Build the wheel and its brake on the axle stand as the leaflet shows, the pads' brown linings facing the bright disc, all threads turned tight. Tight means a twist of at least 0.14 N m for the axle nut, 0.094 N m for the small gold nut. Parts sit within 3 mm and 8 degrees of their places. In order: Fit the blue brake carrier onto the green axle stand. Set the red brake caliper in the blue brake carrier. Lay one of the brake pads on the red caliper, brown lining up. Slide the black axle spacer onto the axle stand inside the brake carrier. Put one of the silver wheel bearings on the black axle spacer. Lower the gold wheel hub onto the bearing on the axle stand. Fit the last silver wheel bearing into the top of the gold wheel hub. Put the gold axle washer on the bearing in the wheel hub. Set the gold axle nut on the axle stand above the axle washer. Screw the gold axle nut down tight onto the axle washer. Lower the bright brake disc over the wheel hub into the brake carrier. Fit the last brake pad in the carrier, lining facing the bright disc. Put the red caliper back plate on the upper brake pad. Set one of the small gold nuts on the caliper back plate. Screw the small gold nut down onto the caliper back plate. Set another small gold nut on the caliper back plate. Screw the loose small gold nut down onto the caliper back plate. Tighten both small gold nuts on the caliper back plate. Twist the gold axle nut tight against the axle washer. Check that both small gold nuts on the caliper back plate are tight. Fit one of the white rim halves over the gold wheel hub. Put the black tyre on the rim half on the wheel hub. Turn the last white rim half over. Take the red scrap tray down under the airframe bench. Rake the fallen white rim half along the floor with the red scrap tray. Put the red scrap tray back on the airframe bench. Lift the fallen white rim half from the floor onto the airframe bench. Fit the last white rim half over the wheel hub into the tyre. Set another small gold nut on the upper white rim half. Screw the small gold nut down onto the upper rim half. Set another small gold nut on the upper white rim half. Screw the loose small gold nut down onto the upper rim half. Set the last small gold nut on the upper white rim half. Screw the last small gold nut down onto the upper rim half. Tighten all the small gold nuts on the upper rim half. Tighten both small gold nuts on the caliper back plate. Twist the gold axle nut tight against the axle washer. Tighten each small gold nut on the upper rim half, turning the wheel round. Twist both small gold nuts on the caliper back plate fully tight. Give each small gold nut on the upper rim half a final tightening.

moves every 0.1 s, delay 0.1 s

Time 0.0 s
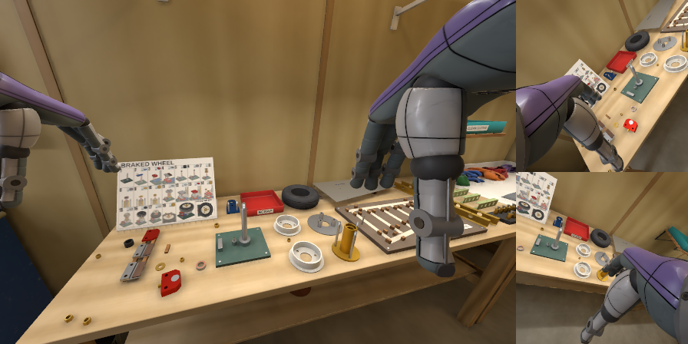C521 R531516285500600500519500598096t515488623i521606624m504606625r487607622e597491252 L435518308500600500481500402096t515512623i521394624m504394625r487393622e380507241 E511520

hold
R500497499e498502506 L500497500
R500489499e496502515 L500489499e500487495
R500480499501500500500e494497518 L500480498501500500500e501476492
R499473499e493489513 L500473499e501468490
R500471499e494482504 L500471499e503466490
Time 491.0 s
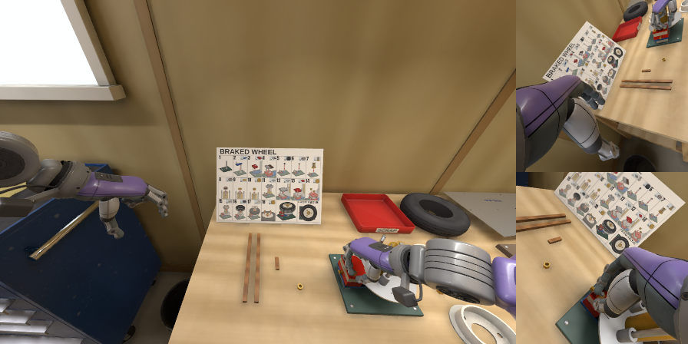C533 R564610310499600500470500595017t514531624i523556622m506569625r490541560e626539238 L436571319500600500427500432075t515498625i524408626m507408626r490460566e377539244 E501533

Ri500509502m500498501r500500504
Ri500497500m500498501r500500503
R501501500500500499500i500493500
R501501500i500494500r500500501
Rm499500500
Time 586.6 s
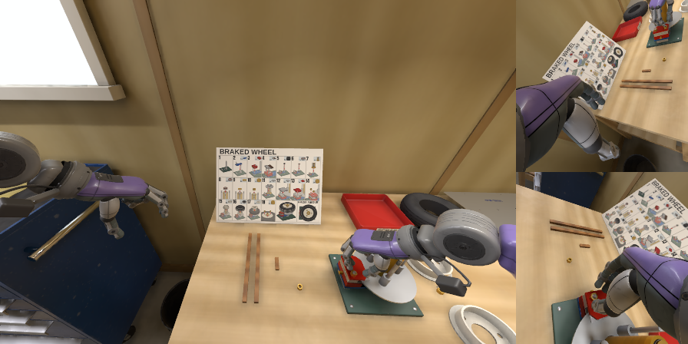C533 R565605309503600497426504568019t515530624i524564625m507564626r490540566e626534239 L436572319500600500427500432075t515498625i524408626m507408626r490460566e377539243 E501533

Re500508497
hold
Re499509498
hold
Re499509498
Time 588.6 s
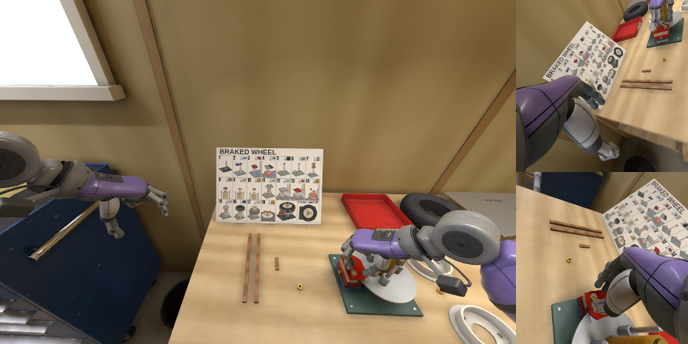C533 R565605309502600497427504568019t515530624i524564625m507564626r490540566e618567232 L436572319500600500427500432075t515498625i524408626m507408626r490460566e377538243 E501533

hold
hold
hold
R500501500500493500500
R500502501500486501500
R500503501500482501500
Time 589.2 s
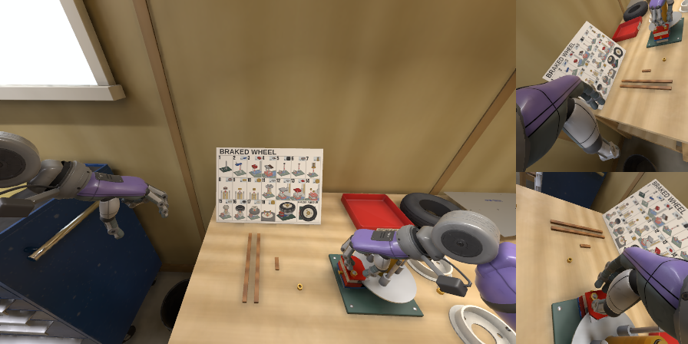C533 R565605309503600497424504565019t515530624i524564625m507564626r490540566e615572232 L436572319500600500427500432075t515498625i524408626m507408626r490460566e377539243 E501533

R500503500500482500500
R499503500500482500500
R500502501500483500500
R500503501500483500500
R500503500500483500500
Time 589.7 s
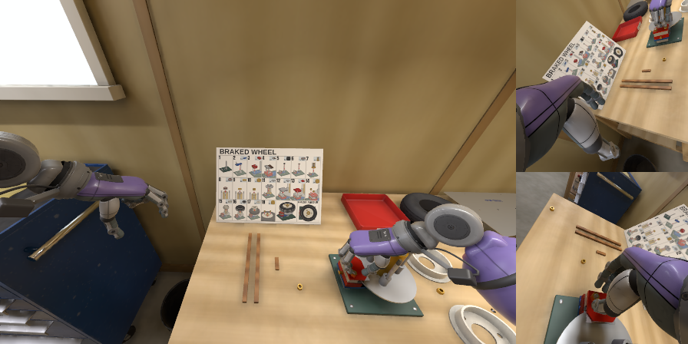C533 R565606309503600498408503538019t515530624i524564625m507564626r490540566e614572238 L436572319500600500427500432075t515498625i524408626m507408626r490460566e377539243 E501533

R500503500500482500500
R500502501500482500500
R500503501500483500500
R500503501501484500500
R500505500500488500500
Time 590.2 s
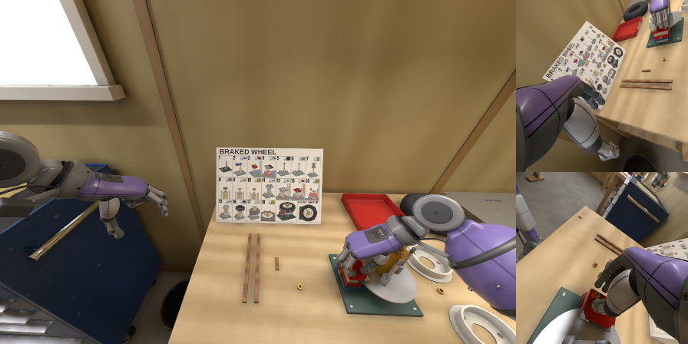C533 R565608310503600500400503507019t515530624i524564625m507564626r490540566e612573244 L436572319500600500427500432075t515498625i524408626m507408626r490460566e377539243 E501533

R499507500500492500500
R500506500
hold
hold
hold
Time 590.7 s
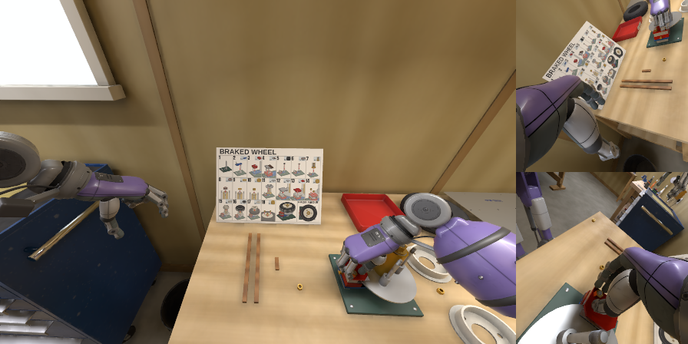C533 R565610310503600500400503494019t515530624i524564625m507564626r490540566e610574247 L436572319500600500427500432075t515498625i524408626m507408626r490460566e377539243 E501533

Rt500505500i500496500m500494499
hold
Rt500505500i500495500m500494500
Rt500505500i500495500m499500500
Rt500505500i500495500
Rt500501500i499499500m500498500
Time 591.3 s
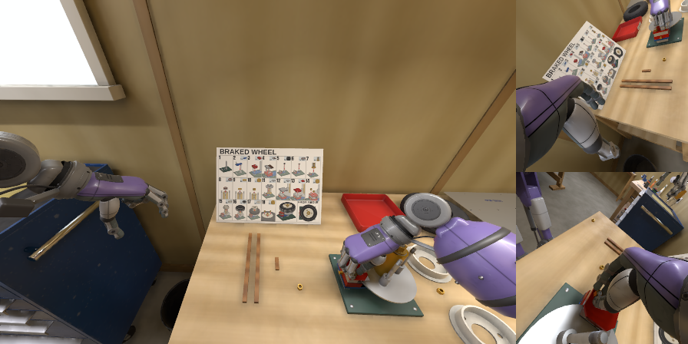C533 R565610310503600500400503494008t515536625i524559626m506560626r490540566e610574247 L436572319500600500427500432075t515498625i524408626m507408626r490460566e377539243 E501533

Rt501505498i499497499m500495499
R500500500t501510496i498495498m500493498r500500497
hold
Rt501510497i499494498r500500497
Rr500500497
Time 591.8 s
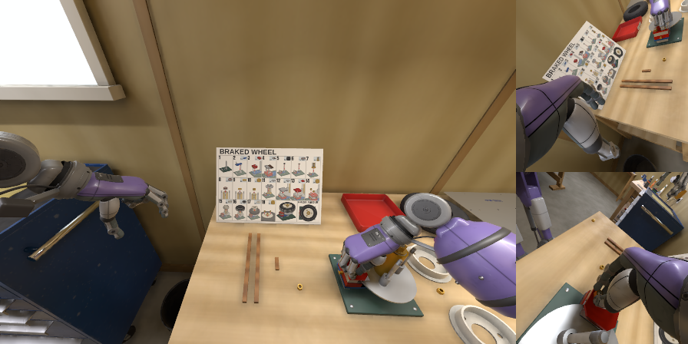C533 R565610310503600500400503494005t515538624i524558626m506558626r490540563e610574247 L436572319500600500427500432075t515498625i524408626m507408626r490460566e377539243 E501533

hold
Rr500500497
R499500500500502500500t501515495i498491497m500493497r500501497
R499500499500507500500t502519493i498489496m499491496
R499500499500517500500r500501498
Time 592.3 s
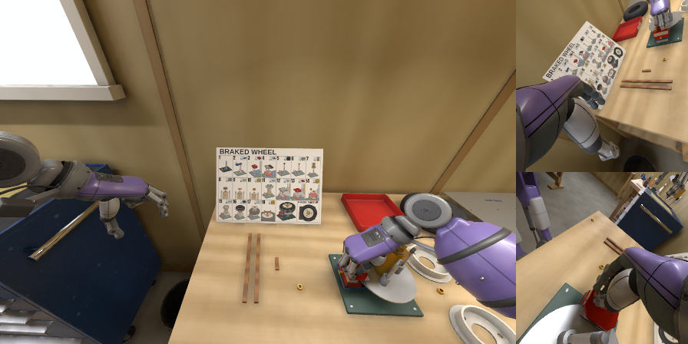C533 R565610310503600500400503497004t515538624i524557625m506557625r490541558e610574247 L436572319500600500427500432075t515498625i524408626m507408626r490460566e377539243 E501533

R499500499500527500500t502520492r500501498
R499500499500535500500t503522491i497489496m500491496e507500473
R499500499500540500500t505525489i497488495m500490495r499501499
R499500500500532501500t506527488i496487495m500488494r499502499
R499500500500517501500
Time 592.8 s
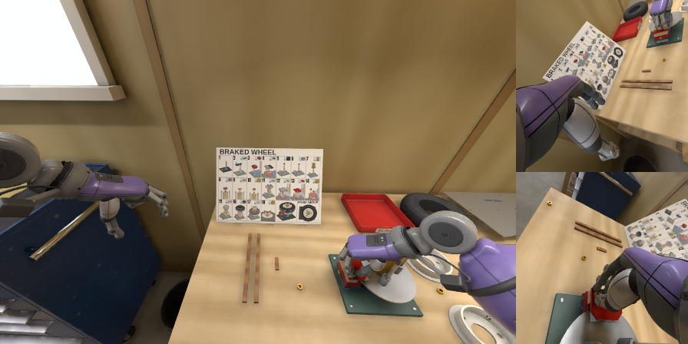C533 R565610310503600498413504549002t513539624i525556625m505556625r490542556e614573236 L436572319500600500427500432075t515498625i524408626m507408626r490460566e377539243 E501533

R499500500500505500500
Ri497486494
hold
Rt503514495i499493497m500494497
Rt499500500i500501500m500499500
Rt500499500m500501500
Rt500499500i499502500m500502500
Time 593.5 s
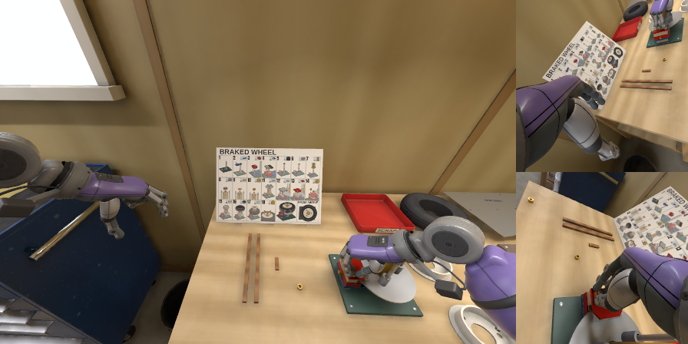C533 R565610309503600498418503557004t513538624i524557625m505556625r489544555e614573233 L436572319500600500427500432075t515498625i524408626m507408626r490460566e377539243 E501533

Rt501499500i499502500m500503500
Rt501498499i499503500m500503500
Rt502494500i500506500m500507500r500498504
Rt502494500m501506500r500499505
Ri500503500m501503500r500499505
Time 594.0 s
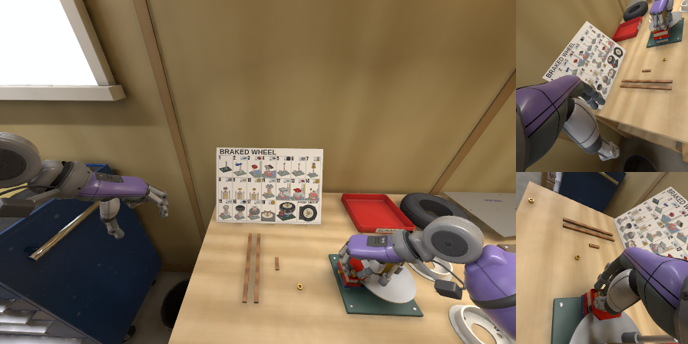C533 R564610309503600498418503557013t514534624i523562625m505561625r489543556e614573233 L436572319500600500427500432075t515498625i524408626m507408626r490460566e377539243 E501533

Ri501500500r501499505
Ri500499500r501499505
Rr500499504
hold
Rr500499501
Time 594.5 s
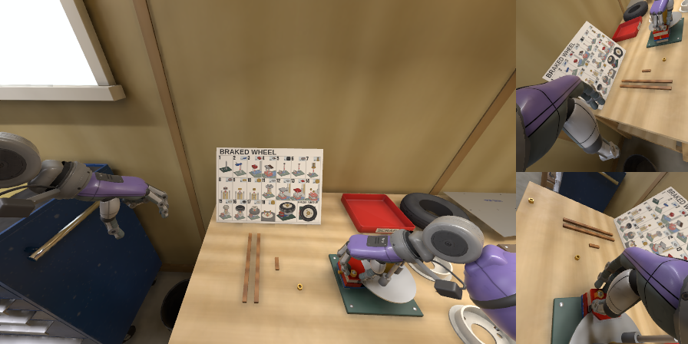C533 R564610309503600498418503557020t515529624i524564625m506564625r490541565e614573233 L436572319500600500427500432075t515498625i524408626m507408626r490460566e377539243 E501533

hold
R500500500500495500500
R500500500500487500500
R500500500500485500500
hold
hold
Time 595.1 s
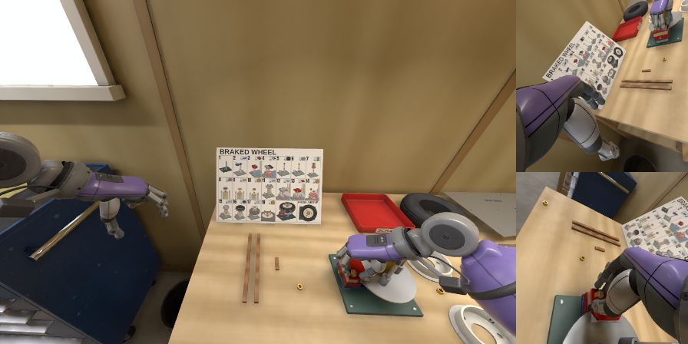C533 R564610309503600499411503545020t515529624i524564625m506564625r490540566e614573235 L436572319500600500427500432075t515498625i524408626m507408626r490460566e377539243 E501533

hold
R500500500
Rt500502500i500497500m500497500
Rt500505500i500495500m500495500
Ri500495500m500495500
Rt500504500i500494500m500495500
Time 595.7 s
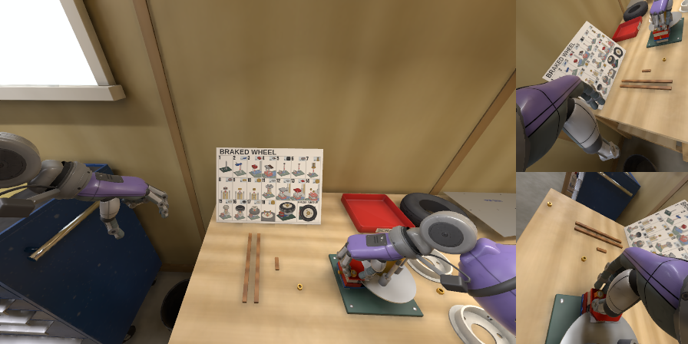C533 R564610309503600499410503543015t515531624i524561626m506561625r490540566e614573236 L436572319500600500427500432075t515498625i524408626m507408626r490460566e377539243 E501533

Rt500504500i500494500m500499500
Rt500504500i500494499
Rt500501500i500498499m500498499
Rt500505498i499497498m500495498
Rt501510496i498495498m500492497r500500497
Rt501512496i498494498
